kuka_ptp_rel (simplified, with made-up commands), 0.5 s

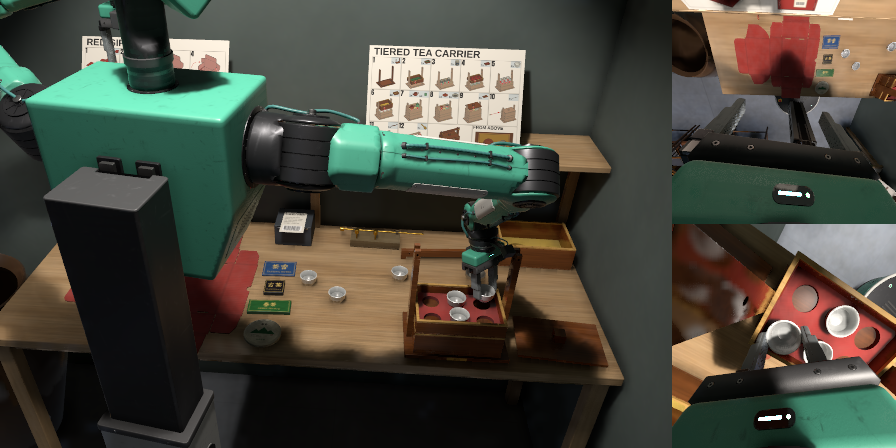R joints 66 71 -109 82 -103 59 -30, 445 -611 924, -15 -18 -97, -76 65 0, 48. L joints 121 57 -89 121 -61 104 -112, 424 251 1457, 0 0 -100, 0 -100 0, 110. Torso joints 886. Base. Camera -752 -481 1868, 82 18 -55, 22 -98 1

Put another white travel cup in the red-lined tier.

R: PTP_REL {A1 -0.10, A2 -0.08, A3 -0.01, A4 -0.23, A5 0.08, A6 -0.13, A7 -0.14}
R: GRIP(42.4)
